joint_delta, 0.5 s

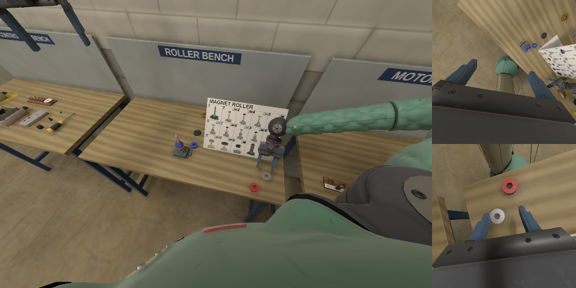R joints 79 81 -115 129 -81 68 -105, 384 -367 86, -43 31 -85, 57 82 1, 62. L joints 121 51 -99 110 -67 98 -121, 685 234 591, 0 0 -100, 0 -100 0, 110. Torso joints 845. Base. Head -18 53. Camera 132 -25 736, 57 -18 -80, -31 -95 0

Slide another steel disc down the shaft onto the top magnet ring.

R474519489492477482472500 L500500500499500500499500 B500500500
